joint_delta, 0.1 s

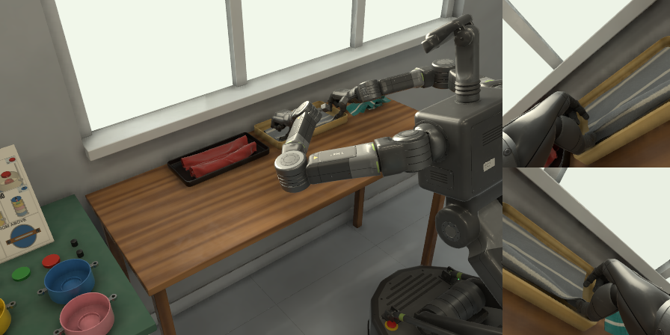R joints 98 23 -91 98 28 -76 84, 649 -31 45, 35 0 -94, 94 0 35, 16, tips 15 25 124, 15 68 126, 6 43 73, -10 40 66, -21 39 59. L joints 83 51 -71 106 31 -63 61, 651 228 45, 35 0 -94, -94 0 -35, 16, tips 15 -25 124, 15 -68 126, 7 -43 74, -10 -41 65, -21 -39 59. Torso joints 147. Base. Camera -620 1173 937, 71 -44 -55, -56 -82 -6

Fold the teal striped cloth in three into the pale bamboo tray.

R500500500500500500500499t500501500i500500500m500500501r500500500l500500500 L499502500500501502499501t500500500i500500500m500500500r500500501l500500500 B500500500
